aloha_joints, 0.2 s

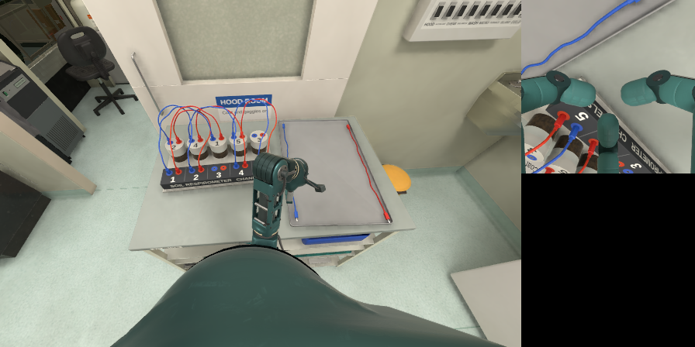R joints 14 17 134 -35 -109 -145, 437 -152 1003, 22 -7 -97, -33 93 -14, 24, tips 0 -20 136, 18 10 137, -18 10 136. Torso joints 685. Base. Head -8 54. Camera 102 -11 1570, 58 -8 -81, -14 -99 0
[0.243, 0.303, 2.342, -0.609, -1.901, -2.526, 0.17, 0.000, -0.020, 0.136, 0.018, 0.010, 0.137, -0.018, 0.010, 0.136, 0.685, 0.000, 0.000, 0.000, -0.144, 0.950]

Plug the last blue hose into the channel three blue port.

[0.343, 0.258, 2.242, -0.520, -1.824, -2.531, 0.17, 0.000, -0.020, 0.136, 0.018, 0.011, 0.137, -0.018, 0.010, 0.136, 0.685, 0.000, 0.000, 0.000, -0.144, 0.950]
